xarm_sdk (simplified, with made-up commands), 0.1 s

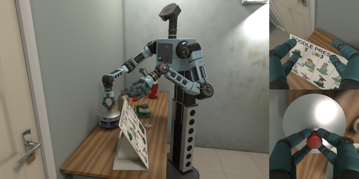R 527 -137 156, 0 0 -100, -92 40 0, 10, tips 18 -13 132, 19 13 131, -19 15 131, -19 -12 131. L 501 281 379, 82 0 -57, 0 -100 0, 67, tips 19 42 131, 19 -42 131, -19 -42 131, -19 42 131. Base. Camera 901 1163 684, -40 -87 -28, -91 42 -1
right.set_servo_cartesian([526.8, -136.7, 156.0, -179.8, 0.0, -113.4])
right.set_gripper_position(76)
right.move_thumb(18.4, -12.9, 131.6)
right.move_index(18.6, 13.3, 131.3)
right.move_middle(-18.6, 14.5, 131.4)
right.move_ring(-18.6, -11.9, 131.4)
left.set_servo_cartesian([500.9, 281.2, 379.4, 179.9, -54.9, 0.3])
left.set_gripper_position(510)
left.move_thumb(18.6, 41.5, 131.3)
left.move_index(18.6, -41.7, 130.9)
left.move_middle(-18.6, -41.9, 131.0)
left.move_ring(-18.6, 42.0, 131.1)
base.move(0.0, 0.0, 0.0)

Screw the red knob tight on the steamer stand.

right.set_servo_cartesian([526.0, -136.2, 155.3, -179.9, -0.1, -149.6])
right.set_gripper_position(0)
right.move_thumb(18.4, -3.6, 127.5)
right.move_index(18.6, 2.6, 126.8)
right.move_middle(-18.6, 1.3, 125.9)
right.move_ring(-18.6, -1.8, 126.8)
left.set_servo_cartesian([500.9, 281.4, 379.3, 179.9, -55.0, 0.3])
left.set_gripper_position(512)
left.move_thumb(18.6, 41.3, 131.4)
left.move_index(18.6, -41.6, 131.0)
left.move_middle(-18.6, -41.8, 130.9)
left.move_ring(-18.6, 41.9, 131.0)
